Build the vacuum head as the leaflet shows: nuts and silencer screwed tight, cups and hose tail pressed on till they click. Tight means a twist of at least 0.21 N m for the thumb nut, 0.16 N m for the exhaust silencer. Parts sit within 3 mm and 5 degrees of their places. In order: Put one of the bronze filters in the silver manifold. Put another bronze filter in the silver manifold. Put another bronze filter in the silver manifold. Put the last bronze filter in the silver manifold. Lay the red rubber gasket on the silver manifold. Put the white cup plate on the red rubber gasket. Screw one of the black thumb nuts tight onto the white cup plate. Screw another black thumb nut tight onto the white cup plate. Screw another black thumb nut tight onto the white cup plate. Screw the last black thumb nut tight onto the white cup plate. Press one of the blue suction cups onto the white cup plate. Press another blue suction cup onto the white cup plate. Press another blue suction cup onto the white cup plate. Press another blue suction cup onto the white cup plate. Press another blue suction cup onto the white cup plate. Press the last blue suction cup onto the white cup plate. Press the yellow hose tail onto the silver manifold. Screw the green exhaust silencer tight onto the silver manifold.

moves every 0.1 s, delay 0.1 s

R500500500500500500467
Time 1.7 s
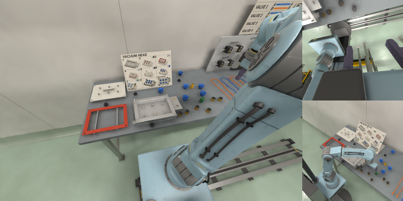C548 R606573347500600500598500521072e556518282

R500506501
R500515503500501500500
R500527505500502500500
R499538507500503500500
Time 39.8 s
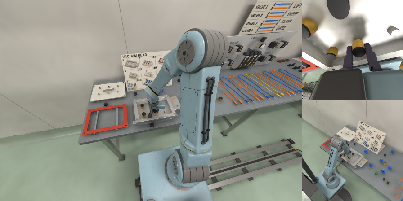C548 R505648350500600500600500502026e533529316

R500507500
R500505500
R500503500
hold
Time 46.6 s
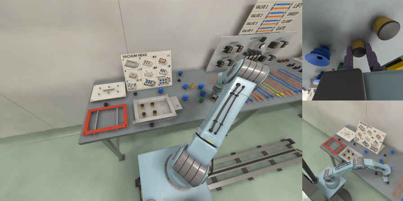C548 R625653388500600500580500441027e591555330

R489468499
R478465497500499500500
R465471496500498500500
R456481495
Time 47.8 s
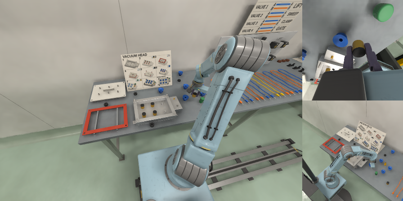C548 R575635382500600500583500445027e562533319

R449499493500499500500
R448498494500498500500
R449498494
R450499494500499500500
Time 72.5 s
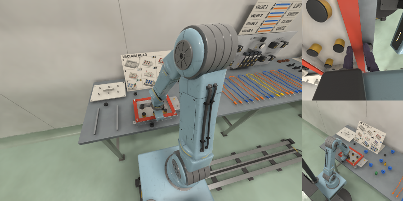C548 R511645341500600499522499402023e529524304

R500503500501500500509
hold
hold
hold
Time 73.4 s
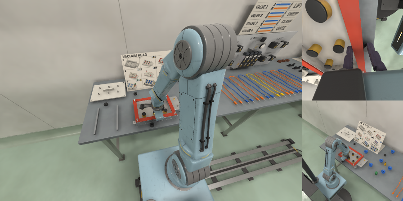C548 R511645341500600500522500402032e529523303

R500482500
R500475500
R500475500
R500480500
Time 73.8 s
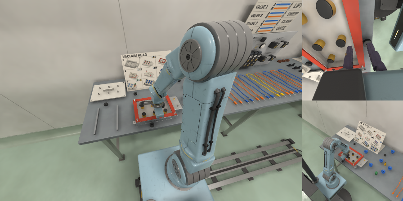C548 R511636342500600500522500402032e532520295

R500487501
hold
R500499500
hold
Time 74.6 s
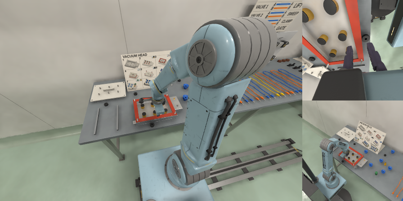C548 R511631342499600500522500402032e532519292

B500544500
B500549500
B500545500
B500534500
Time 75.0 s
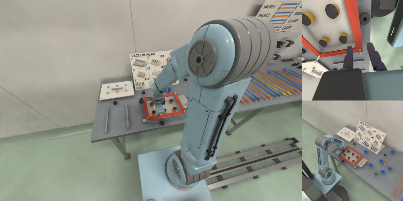C548 R511631342500600500521500402032e533519292

B500519500
hold
hold
hold
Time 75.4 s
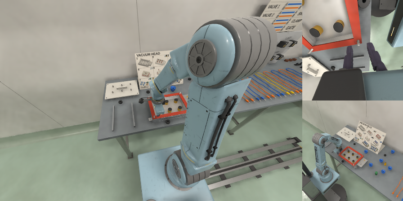C548 R511631342500600500521500402032e532519292

R499500500
hold
hold
R493500507500500501494
R485500516500500502500
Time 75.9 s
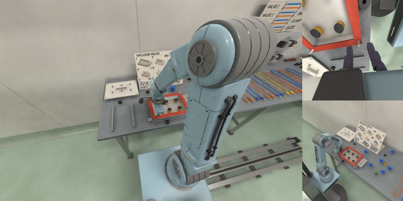C548 R510631343499600500521500402032e532520293

R475501526499500503500
R468501532499500504500
R464502537499500505500
R464501537499500505500
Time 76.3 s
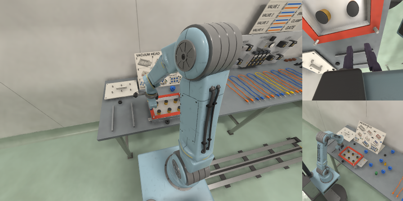C548 R497632356494600499521500402026e527524305

R463501538499500505500
R463501538499500505500
R464501537499500505500
R463501538500500505500
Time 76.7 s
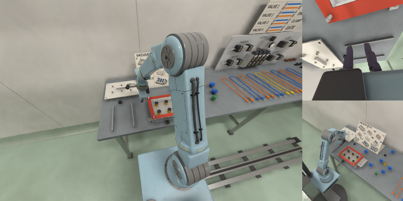C548 R481632373487599497521499402026e521532319

R463501537500500505500
R463501538499500505500
R464501538499500505500
R464501538500500505500e487531529
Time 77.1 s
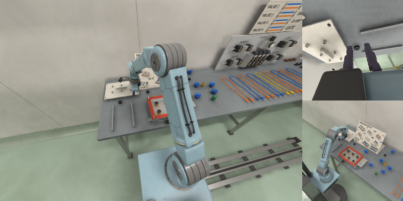C548 R464632389480598495521499402026e513544331

R464501538500500505500
R465501538499500505500
R466502535500500505500
R469502532500500505500
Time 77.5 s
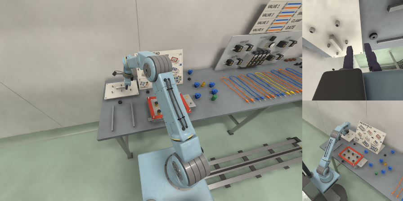C548 R449633405473596494521500402026e506560343

R473504528500500504500
R478507524500500503500
R481508520500500503500
R484510518500500503500
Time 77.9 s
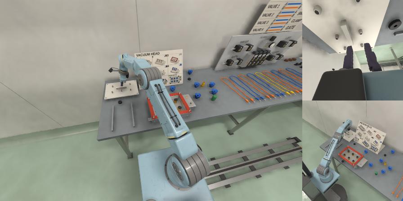C548 R440635415469595493521500402026e499574349

R488513512
R494514506500500501500
R498510503
R500506501
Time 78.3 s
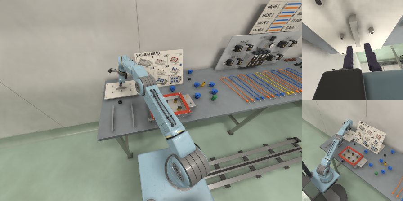C548 R435640420467594493521500402026e494589353

hold
R500500500
hold
hold
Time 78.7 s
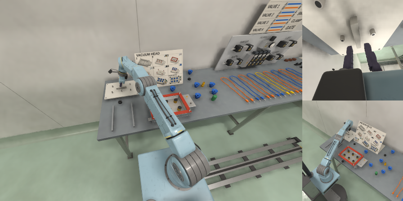C548 R435641420467594493521500402026e494589354

hold
R500507499
R500513499
R500515499
R500514499
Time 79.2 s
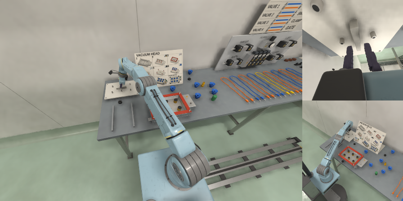C548 R435645419467594493521500402026e495589354

R500511499
R500507499
R500504498
R500502498500500500474
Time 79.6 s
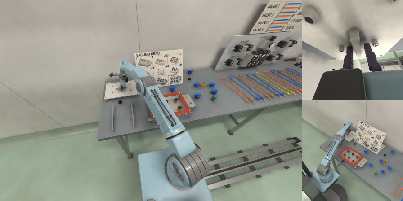C548 R435649419467594493521500402026e495589354

R500500498
hold
hold
hold
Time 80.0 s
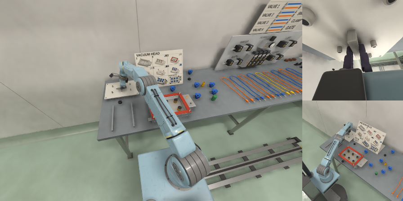C548 R435649418467594493521500402014e495588354

hold
hold
R499491502
R497480502
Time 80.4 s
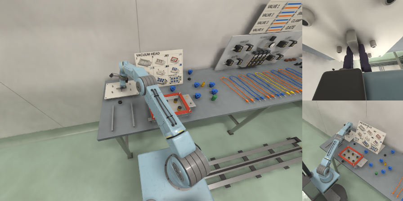C548 R435649418467594493521500402013e495589354

R498471492
R501468481
R505475473
R508485468
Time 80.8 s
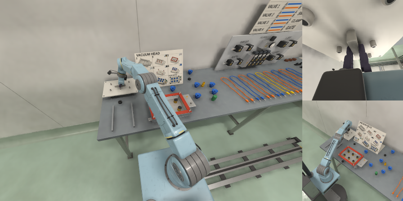C548 R435639415467594493521500402013e496580351

R510490463
R512489461e518458480
R515490460e520461480
R521491460
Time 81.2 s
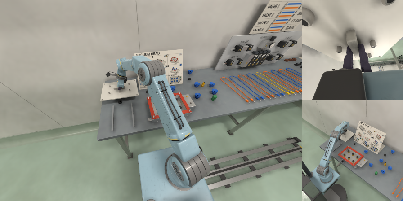C548 R439635400466594493521501402013e503560342

R526491464
R531492469
R536492474
R539492479
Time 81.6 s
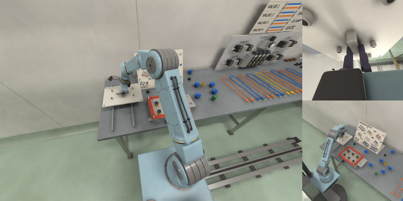C548 R451632382466594493521501402013e515542330

R542493485
R544494489
R545495492
R545495494
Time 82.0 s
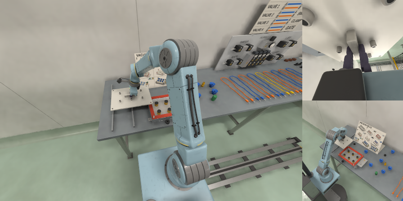C548 R470630375466594493521501402013e526534324

R544495496
R544495496
R545495495e524491489
R544494495e523492489
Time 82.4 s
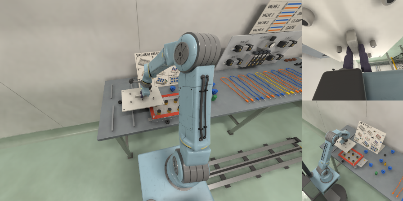C548 R489629373466594493522500402013e537530319

R544495495e520493488
R545495495
R545495494
R544496495
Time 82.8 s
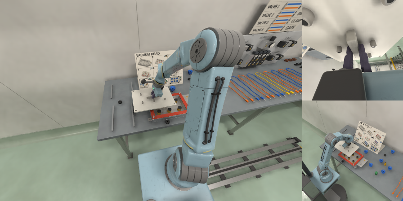C548 R506628371466594493522500402013e543528315

R544499495
R544502495
R536506495
R523510497
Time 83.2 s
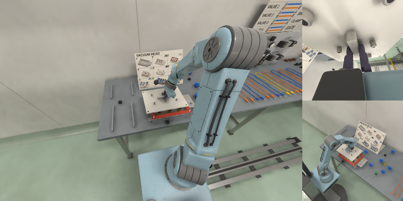C548 R527628368466594493522500402013e551526311

R511510499
R504506500
R501502500
hold
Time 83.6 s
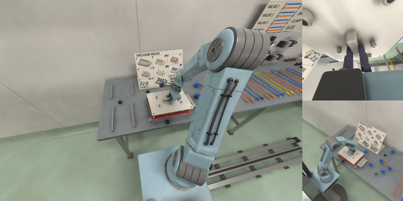C548 R532632367466594493521500402013e553528313

hold
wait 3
R500501498
R501503496
R501502497
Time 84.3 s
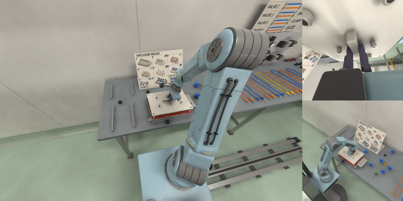C548 R532633367467594493521500402013e553528313

R501500499
R500501500
R500502500
R500503500
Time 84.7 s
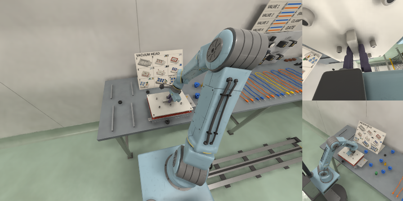C548 R532635367467594493521500402013e553528314

R500504500
R500504499
R501504499
R501505500
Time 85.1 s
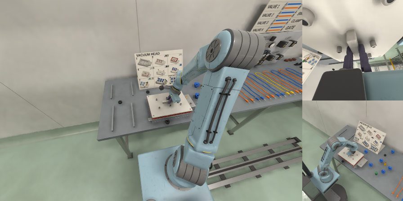C548 R532637366467594493521500402013e554529316

R500505500
R500503500
R500501500
hold
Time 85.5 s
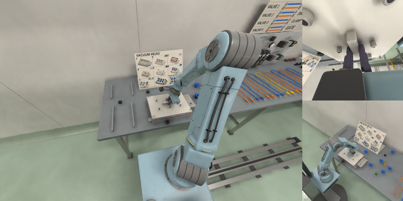C548 R532640367467594493521500402013e554530318

hold
R500501500500500500514
R500501500500500500507
hold
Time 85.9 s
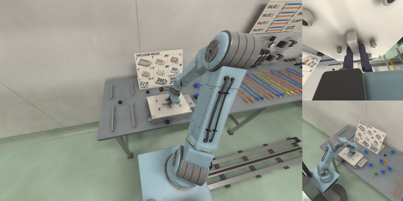C548 R532640367467594493521500402021e554531318

hold
hold
R500499501
R500496502
R500489502
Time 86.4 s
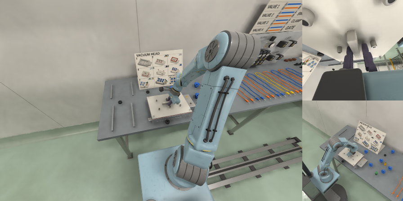C548 R532640367466594493521500402021e554531318

R499482501
R495478504501495499500
R489480509501490497500
R482489517501484496500e493504509
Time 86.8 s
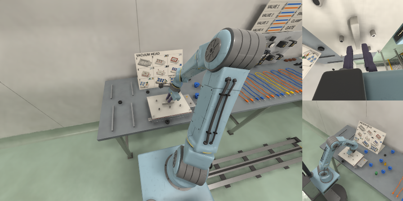C548 R529631369469595491529500404021e551528314

R476497523502479495500e492511521
R471504530503474494500
R467508532504471494520
R465510534506470494500
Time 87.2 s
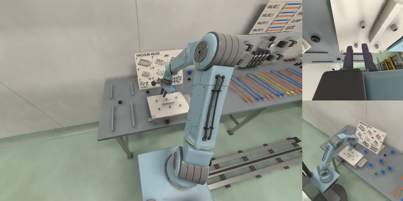C548 R517632382482597485562500422022e546535326

R465510534507470494500
R465510534507470495500
R466512535507471496500
R468513533507472497500
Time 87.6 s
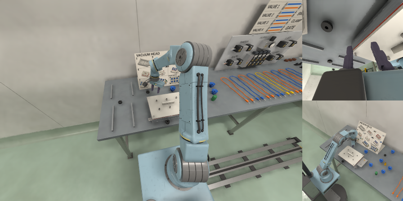C548 R504636395494599489588500453041e538542335

R470514530507473498500
R476517525507477499500
R482518518506482499500
R490517510504489500500
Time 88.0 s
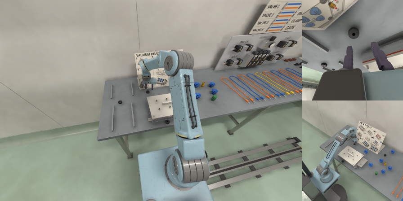C548 R491643408500600498600500492041e528555346

R496515505502495500500
R500510502
R499506500
R500503499
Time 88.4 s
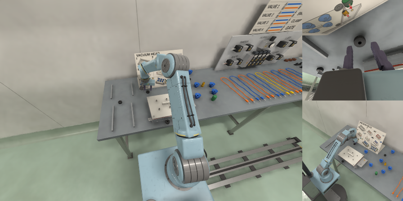C548 R490648409500600500600500496041e527558348

hold
hold
hold
R500507499
R501514498e504506505
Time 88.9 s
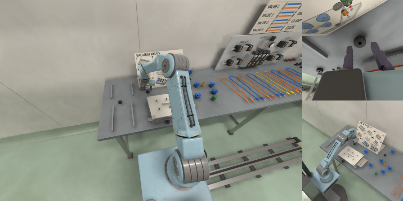C548 R490649409500600500600500496041e527558349

R501515498e504507505
R501510500e501505503
R501505500
R502502500
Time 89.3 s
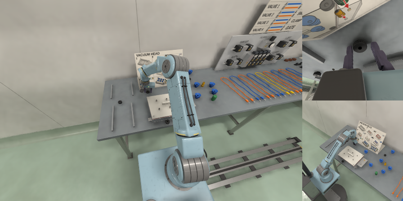C548 R490654408500600500600500496041e528560350

hold
hold
R500500500500499500480
hold
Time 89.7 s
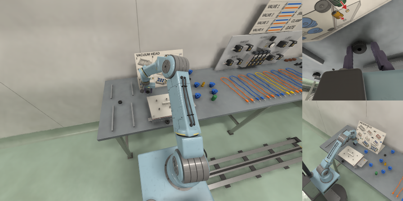C548 R491654408500600500600500496041e528560350

hold
hold
hold
hold
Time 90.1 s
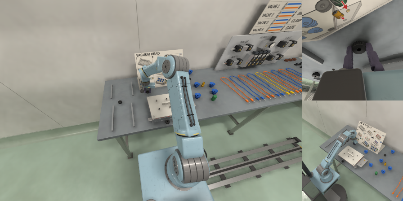C548 R491654408500600500600500497029e528560350

hold
hold
R501491500
R503482499500498500500
R507479497500491500500
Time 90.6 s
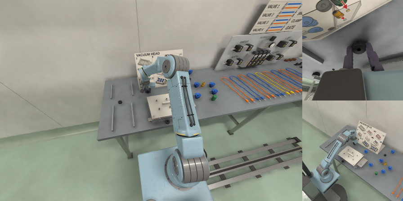C548 R491652408500600500600500497029e529558349

R512482496500484500500
R520483493500478500500
R528483491500473500500
R534483489500468500500
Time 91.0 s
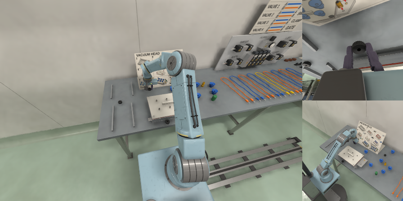C548 R498644406500600500597500524029e537552345

R538484488500465500500
R540486488500465500500
R541487489500465500500
R541487490500466500500e535490485
